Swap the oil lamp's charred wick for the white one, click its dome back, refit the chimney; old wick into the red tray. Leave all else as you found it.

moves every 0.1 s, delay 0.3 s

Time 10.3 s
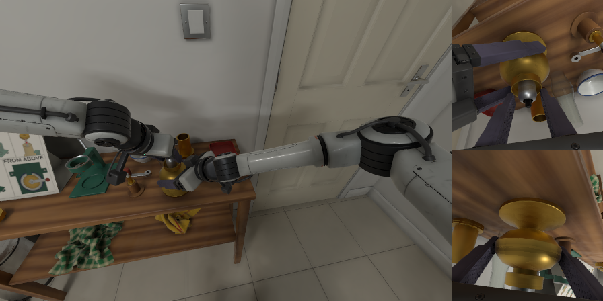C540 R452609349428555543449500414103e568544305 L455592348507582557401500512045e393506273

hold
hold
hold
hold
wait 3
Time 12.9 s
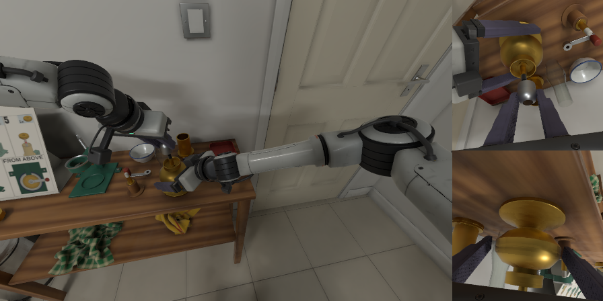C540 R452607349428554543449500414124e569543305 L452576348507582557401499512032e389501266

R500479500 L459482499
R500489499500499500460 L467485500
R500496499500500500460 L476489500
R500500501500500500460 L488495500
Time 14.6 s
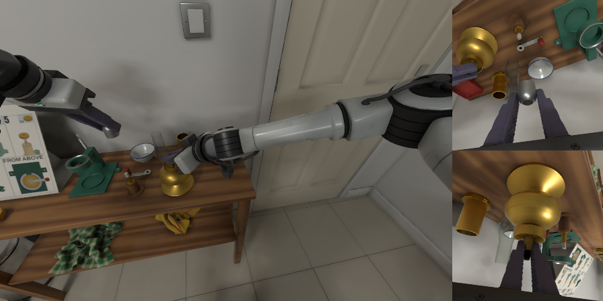C540 R452591348428555543449500414012e570528305 L420562348507582557401500512032e373508247

R511470510497504498500
R521477519495509496500
R531489528494513495500
R537500533493514494500
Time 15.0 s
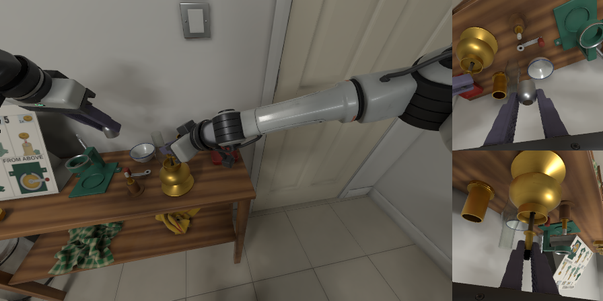C540 R453579349428555543449500414012e570517302 L420562348507582557401500512032e373508247

R540506535493514494500
R540507534493514494500
R539512533493515493500
R537517532493515493500
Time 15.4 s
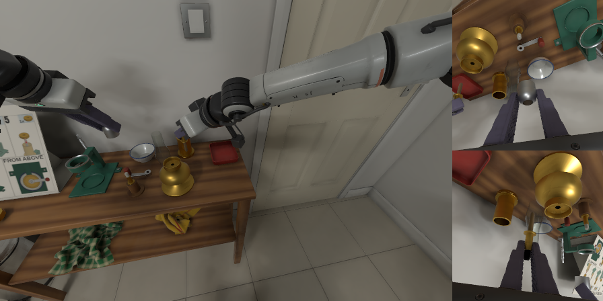C540 R465574360440563549435497424012e569505297 L420562348507582557401500512032e373508247

R534525529493514494500
R530531525493514494500
R525533520494513494500
R518531514495511495500
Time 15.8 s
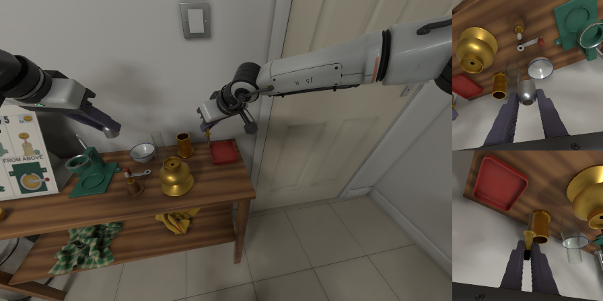C540 R483579375459574553419497441012e570508299 L420562348507582557401500512032e373508247

R513525510497509497500
R508518506498506498500
R504509503499503498500
R501502501
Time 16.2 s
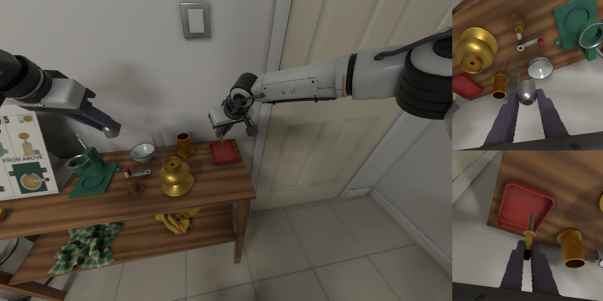C540 R494593384475582551409499458012e565515302 L420562348507582557401500512032e373508247

hold
hold
R501510500
R501520500
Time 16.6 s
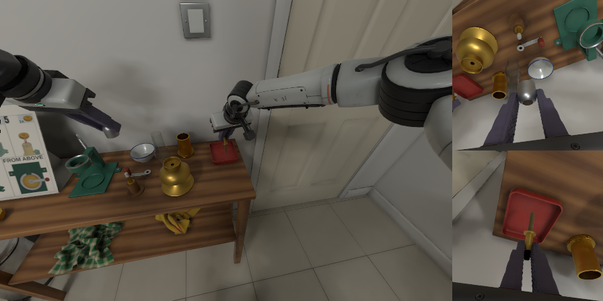C540 R496598386480584551407501463012e562518303 L420562348507582557401500512032e373508247

R500523503e500519505
R499521507e497521505
R497519512e490520504
R494517515
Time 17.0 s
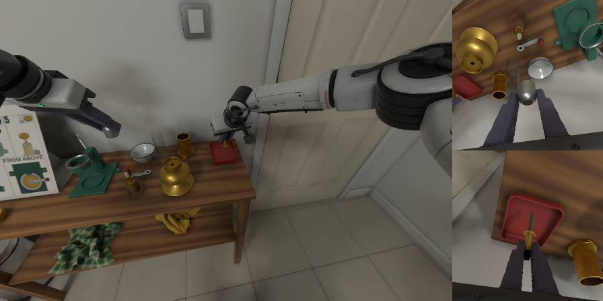C540 R497603386480584551407500463012e562520304 L420562348507582557401500512032e373508247

R495521513
R497522509
R498515506
R498511504500500500517
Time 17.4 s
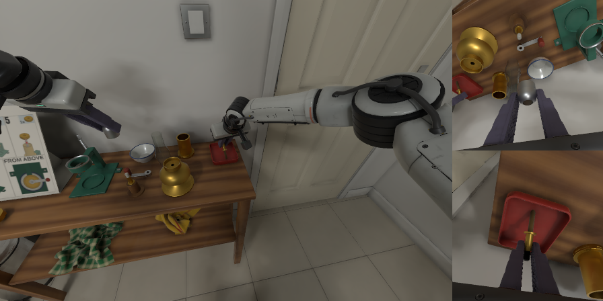C540 R495611391480584551407500463013e558530306 L420562348507582557401500512032e373508247

R499507502
hold
hold
hold
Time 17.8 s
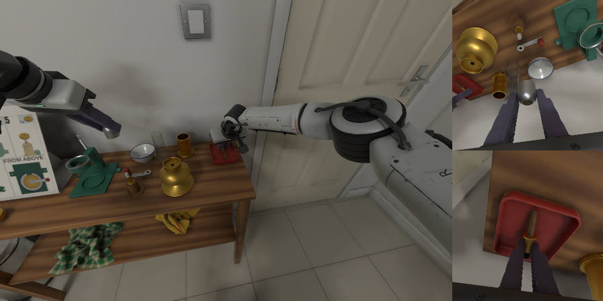C540 R494618394480584551407500463012e553537306 L420562348507582557401500512032e373508247

hold
hold
R499485500501498501510
R496471499502497502500
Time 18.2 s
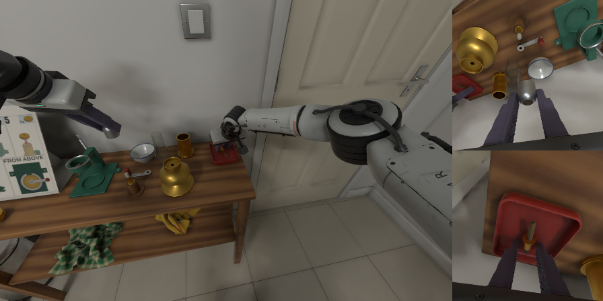C540 R494618394480584551407500463030e553537306 L420562348507582557401500512032e373508247

R487464495503495502500
R475464488503492503500
R464472483504491504500
R456483479504491504500
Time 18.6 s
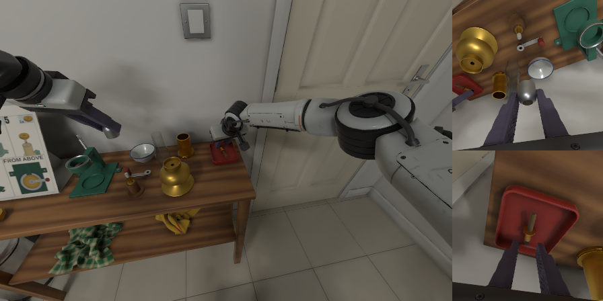C540 R493612394478583552408500461033e556533306 L420562348507582557401500512032e373508247

R452489476504491503500e484489497
R452490475505492503500
R454491473505491504500
R456493471504491504500
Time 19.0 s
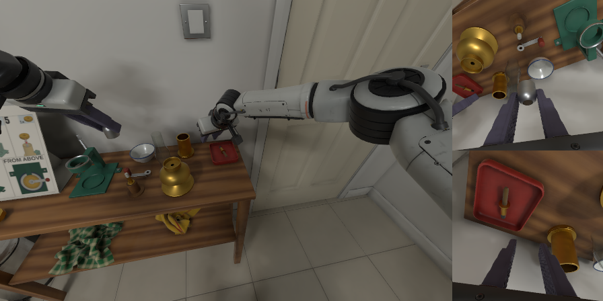C540 R478600387467578553414498449040e556526305 L420562348507582557401500512032e373508247

R458496468504491504500
R459498465505491504500
R460497464505491504500
R460498463504491504500
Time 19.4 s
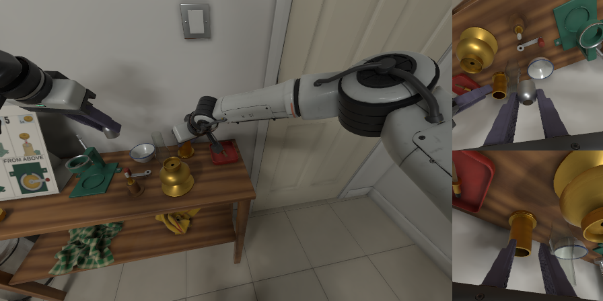C540 R458596375456572553421498438040e548522303 L420562348507582557401500512032e373508247

R462500462504491504500
R466503460504491504500
R475506459504492504500
R483509460504493503500
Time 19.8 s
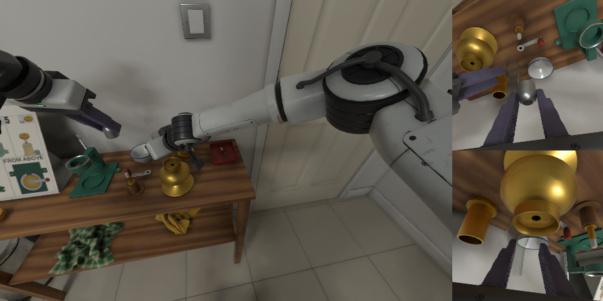C540 R439595359445566551431498428040e541520301 L420562348507582557401500512032e373508247

R491510468503494502500
R495508477502495502500
R498504488
hold
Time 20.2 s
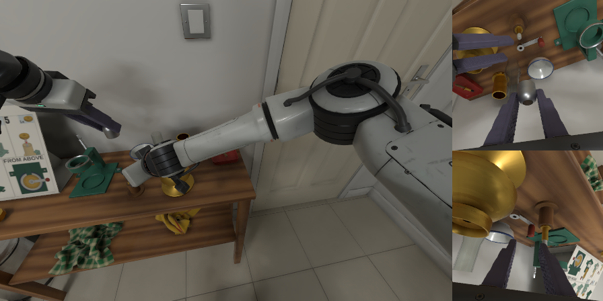C540 R428597341436560548440500420040e539525302 L420562348507582557401500512032e373508247

hold
R501501501
R500501502500500500485
R493505505
